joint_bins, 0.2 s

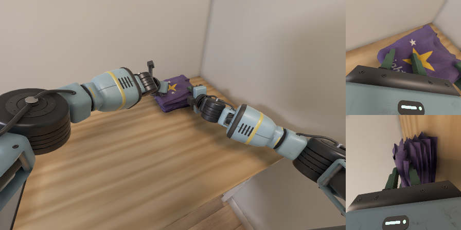R joints 87 32 -68 88 -1 -42 -22, 740 -147 84, 94 19 -27, -26 -7 -96, 28. L joints 120 0 -115 44 64 -24 -127, 804 -16 84, 77 -31 -55, -37 -93 0, 44. Torso joints 366. Base. Head -6 45. Camera 209 -9 470, 70 -7 -71, -10 -99 0

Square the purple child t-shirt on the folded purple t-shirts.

130 132 123 136 126 121 135 59 129 128 128 129 128 128 128 102 127 128 128 128 128 128
